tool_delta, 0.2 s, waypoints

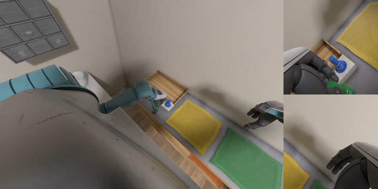R 411 346 128, 0 100 0, 72 0 70, 50, tips 15 14 124, 21 79 125, 4 79 125. L 102 505 286, 1 100 0, -82 0 -58, 10, tips 16 -33 124, 21 -57 125, 4 -58 125. Base. Camera 583, 0 82 58, 100 0 0

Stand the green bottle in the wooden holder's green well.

R500500500500500500499t500500500i500500500m500500500 L472493469500500500490t501491498i499506498m500503499 B500500500
